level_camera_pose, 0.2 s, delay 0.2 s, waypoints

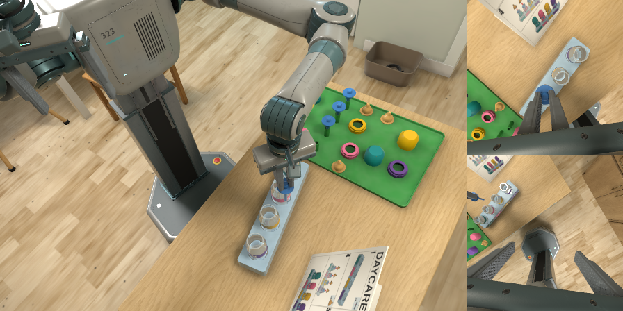R -380 454 474, 0 100 0, -99 0 -17, 128. L 20 771 428, 0 100 1, -95 0 -30, 16. Base. Camera 998, -12 82 56, 99 14 0
R405613369500600500401500483128 L505693357500600501405500470016 B500500500

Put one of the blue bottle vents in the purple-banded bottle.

R405613369500600500402500482128 L486691335500600500405500469012
